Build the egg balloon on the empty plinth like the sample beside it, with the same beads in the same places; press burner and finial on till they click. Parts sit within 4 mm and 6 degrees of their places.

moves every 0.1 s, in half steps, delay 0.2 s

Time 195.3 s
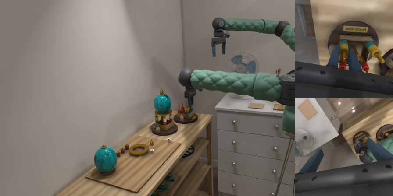C518 R618589730500600500427500432110e740553751 L565688749500600500438500421021e551598626

hold
hold
L500500496500500500515
hold
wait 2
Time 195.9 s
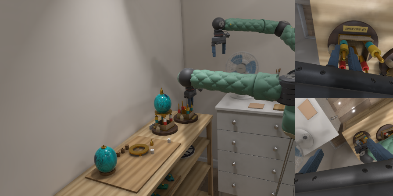C518 R618589730500600500427500432110e740553751 L565689748500600500438500421029e551599626

L501486497
L501462497
L500438496
L498422488e503472501
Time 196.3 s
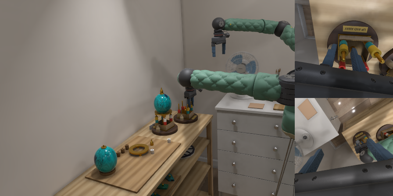C518 R617589730500600500427500432110e741553751 L565686748500600500438500421036e551597625

L491422471
L481436437
L471458406
L461476389e452486417
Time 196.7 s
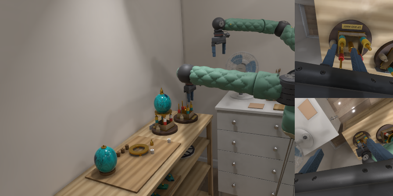C518 R618589730500600500427500432110e740553751 L564673745500600500438500421036e546589618

L456484385e453490412
L457494386e458496411
L455500390e460508412
L451504388e463510409
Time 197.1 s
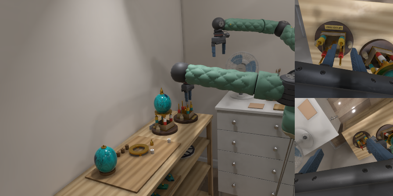C518 R617589729500600500427500432110e741553751 L556669723500600501438500421036e536584598

L448508387e467510408
L448508390
L447508392
L444510391e479518409
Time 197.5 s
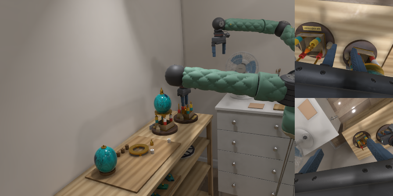C518 R618589729500600500427500432110e741554751 L545671698500600501438500421036e528584575

L443512394e485514415
L444514399e488516417
L442518395e491522414
L443518397e494520416
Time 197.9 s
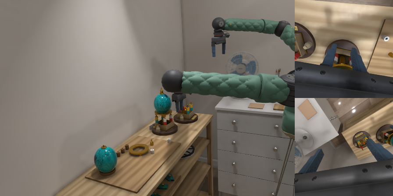C518 R617589729500600500427500432110e741554751 L535673679500600501438500421036e524586553

L441518398
L439518403
L437522403e503524427
L438522404e505522435
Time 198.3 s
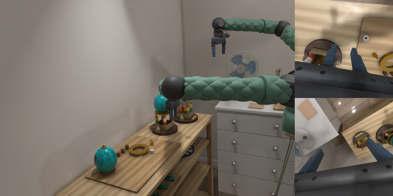C518 R617589729500600500427500432110e740554751 L522677658500600501438501421036e524590532

L436524405e507520439
L434528406e509522438
L433528409e509522447
L432530410e509524451
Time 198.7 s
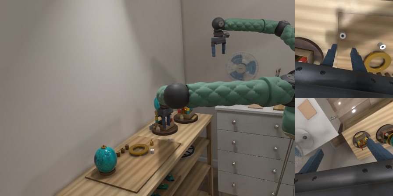C518 R617589729500600500427500432110e741554751 L509683639500600500438500421036e526593515

L431536413e509526458
L434542418e507524471
L441548427e505520484
L458544450
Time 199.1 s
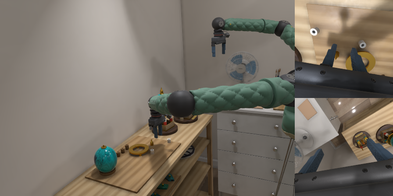C518 R617588729500600500427500432110e741553751 L494691621500600500438501421036e529598503

L476534472
L492516490
hold
hold
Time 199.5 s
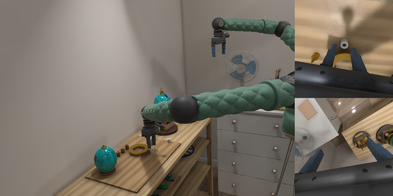C518 R617589729500600500427500432110e741554751 L486700611500600500438500421036e530600500

hold
L502496499
hold
L503496501
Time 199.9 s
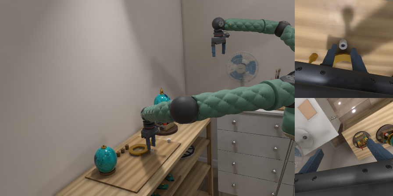C518 R617589729500600500427500432110e741554751 L486700611500600500438500421036e530600500

L504494503
hold
hold
hold
L504510500
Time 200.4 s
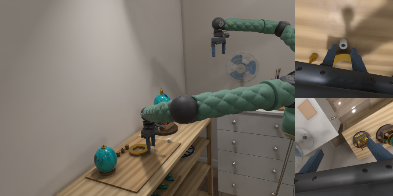C518 R617589729500600500427500432110e741554751 L486700612500600500438500421036e530600500

L507522501
L507528501497500499500
L504526500
L503520501500500500500
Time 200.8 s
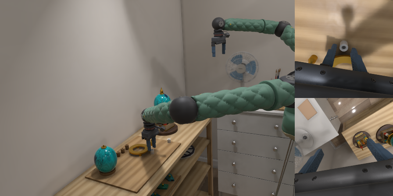C518 R617589729500600500427500432110e741554751 L486704612500600500438500421036e529601501

L503514501
L503506501
L503502498
hold
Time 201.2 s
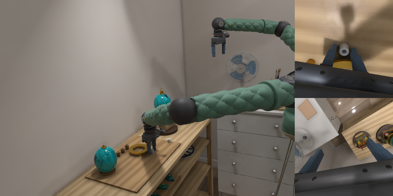C518 R617589729500600500427500432110e741554751 L486708612500600500438500421036e529603503

hold
hold
hold
L503496501500500500481
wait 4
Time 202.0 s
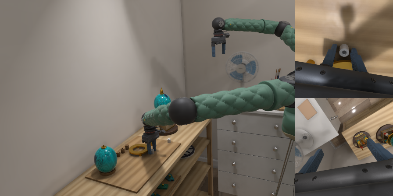C518 R617589729500600500427500432110e741554751 L486708612501600500438500421036e529603503

hold
hold
hold
L506486503500500500494
L511472508
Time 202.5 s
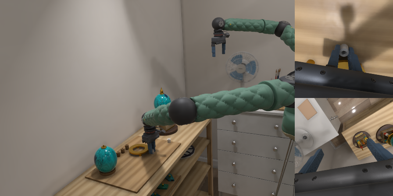C518 R617589729500600500427500432110e741554751 L486708612501600500438500421021e529603503

L524454523e494484522
L539440542
L551428563
L559430573
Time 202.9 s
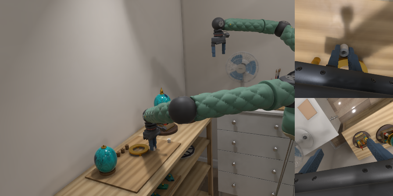C518 R617588729500600500427500432110e741554751 L490700617500600500438500421021e529600504

L560430579e485476563
L560434579e485472568
L558438580e485474577
L559440586e486474586
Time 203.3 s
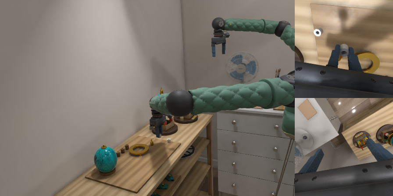C518 R617589729500600500427500432110e741554751 L504685634500600500438500421021e526595513

L556442588
L556444592
L556450592e493478598
L555452595e496478603
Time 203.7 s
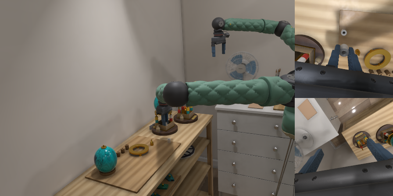C518 R617589729500600500427500432110e741554751 L515675653501600500439500421021e524589527

L553452596e499480608
L551458595e502484606
L549462601e506488613
L549464605e511490618
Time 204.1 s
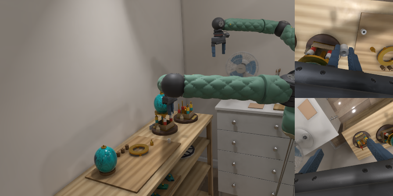C518 R617589729500600500427500432110e740553751 L525666673501600499439500421021e524584546

L546468603501500502500e515492618
L547470604e520494622
L546474607e524498622
L541478607e529502621
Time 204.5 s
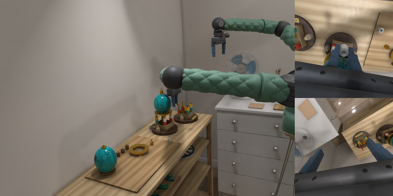C518 R617589729500600500427500432110e740554751 L534660695500600499438500421021e527580567

L538484605e533510621
L536486610e539514623
L534490611e545518626
L533492612e550524628
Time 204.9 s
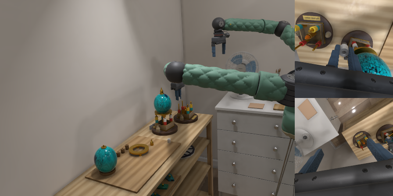C518 R617589729500600500427500432110e741554751 L540658714500600499438500421021e533580589

L530500611e557530626
L526506609e563534625
L523514606e569540624
L519524604e575552623
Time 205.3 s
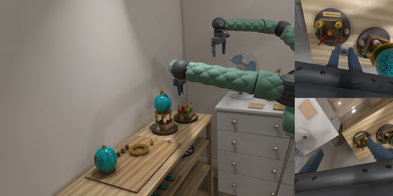C518 R618589730500600500427500432110e741553751 L547658738500600499438500421021e543582612

L515532588e572556609
L508538560e557556583
L500530530e538546552
Le524532530
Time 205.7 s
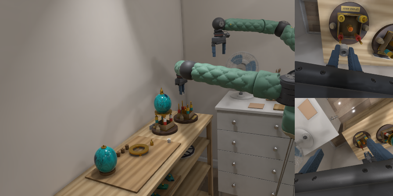C518 R618589730500600500427500432110e740553751 L550666757500600499439499421021e555589630

hold
hold
hold
hold
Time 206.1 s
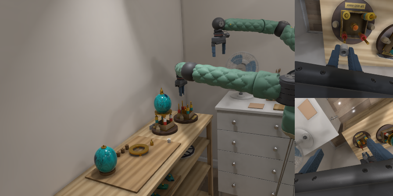C518 R617589729500600500427500432110e740553751 L550667758500600500438500421021e556591631

hold
L500500496
L499498494
hold
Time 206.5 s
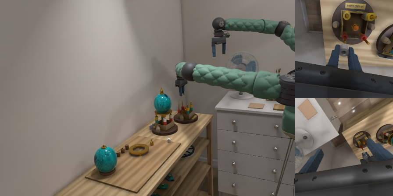C518 R618589730500600500427500432110e741553751 L550667758500600500438500421021e556591631

hold
hold
L500504496
L499512494
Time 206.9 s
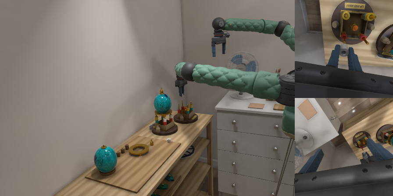C518 R618589729500600500427500432110e741553751 L550667757500600500438500421021e556591631

L499518494
L500520496
L501530497
L501542497
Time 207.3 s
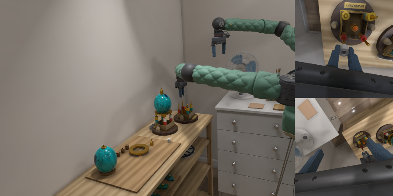C518 R618589730500600500427500432110e740553751 L549671757500600500438500421021e555593631

L501550497e520542523
L500550496
L500548496
L500548496
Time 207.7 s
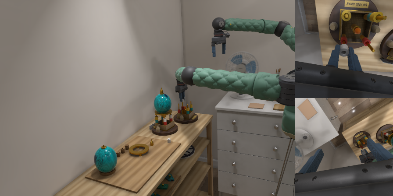C518 R618589730500600500427500432110e741553751 L549682757500600500438500421021e556598632

L500532496
L501516497
L501504497
hold
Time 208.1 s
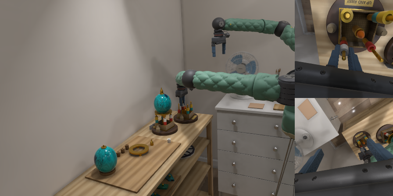C518 R618589730500600500427500432110e741553751 L549689757500600500438500421021e556603632

hold
hold
hold
L500498496500500500515
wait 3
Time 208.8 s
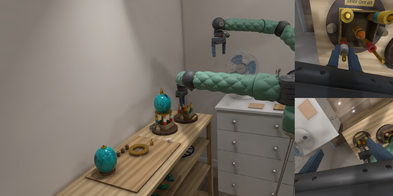C518 R618589730500600500427500432110e740553751 L549689757500600500438500421021e556603633

hold
hold
L501492497
L501472497
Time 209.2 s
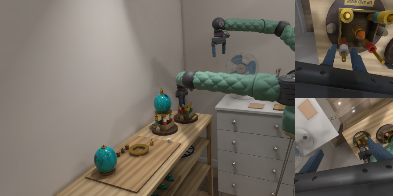C518 R618589730500600500427500432110e740553751 L549689757500600500438500421036e556603633

L501450497e516488516
L501430493
L503422485
L505432456
